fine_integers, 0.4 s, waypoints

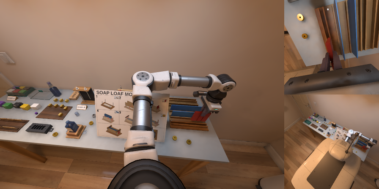R 645 -318 998, 0 0 -100, 100 1 0, 11. Base. Camera 252 8 1487, 73 7 -68, 10 -100 0
64530,-31849,99750,-22058,-22356,-42,1092,0,0,0

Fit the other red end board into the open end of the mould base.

69025,-22458,108188,-25866,-17695,-33,0,-3,-2,0
